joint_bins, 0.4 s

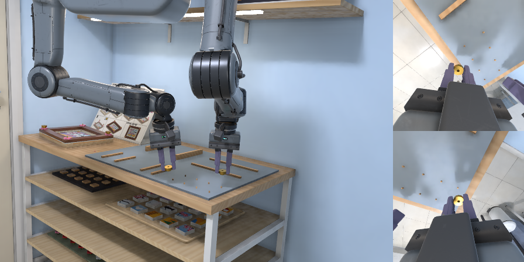R joints -39 5 2 119 -22 -75 14, 207 -248 76, 6 0 -100, 16 -99 1, 23. L joints 1 10 -86 98 44 -78 64, 167 -77 75, 19 -9 -98, 36 -92 16, 23. Torso joints 620. Base. Camera -896 -446 402, 95 25 -18, 27 -96 6

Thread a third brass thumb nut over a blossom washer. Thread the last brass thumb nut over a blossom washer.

125 118 136 140 121 118 124 0 142 130 113 140 140 113 130 0 128 128 128 128
